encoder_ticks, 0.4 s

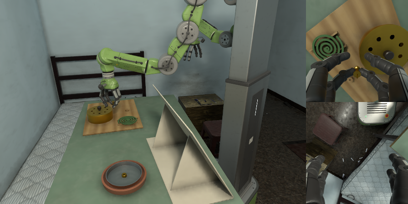R joints 8 -41 78 79 112 157 14, 389 -241 235, 0 0 -100, 0 100 0, 126, tips 18 -74 147, 18 74 147, -18 74 147, -18 -74 147. L joints 41 12 8 85 133 131 -65, 406 478 99, 0 -1 -100, 92 39 0, 28, tips 18 22 146, 18 -22 147, -18 -10 145, -18 11 145. Torso joints 799. Base. Camera -524 1078 554, 66 -65 -39, -71 -70 -3
2143,1587,2932,2946,3324,3835,2205,126,18,-74,147,18,74,147,-18,74,147,-18,-74,147,2515,2181,2134,3010,3559,3537,1305,28,18,22,146,18,-22,147,-18,-10,145,-18,11,145,799,0,0,2048

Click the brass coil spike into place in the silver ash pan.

2142,1586,2933,2946,3324,3835,2205,126,18,-74,147,18,74,147,-18,74,147,-18,-74,147,2641,2266,2117,2915,3588,3485,1287,28,18,22,146,18,-22,147,-18,-2,142,-18,2,142,799,0,0,2048
